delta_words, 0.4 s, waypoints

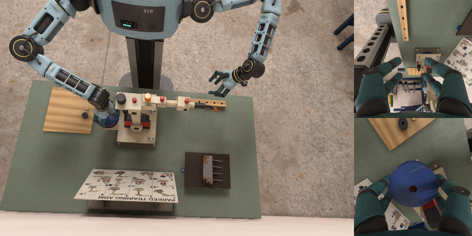R -215 1150 400, 0 100 0, 53 0 85, 83, tips 19 -49 131, 19 51 132, -19 49 131, -19 -50 131. L 280 1005 509, -50 86 2, -5 0 -100, 44, tips 18 31 131, 19 -30 131, -19 -31 131, -19 30 131. Base. Camera 1325, 10 94 33, 99 -11 0

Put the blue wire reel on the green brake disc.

R right 1 down 32 away 1 tipaway 0 close 15t499523499i500464497m500464496r500535497 L right 0 open 1t500500500i500500500m500500500r500500500 B500500500
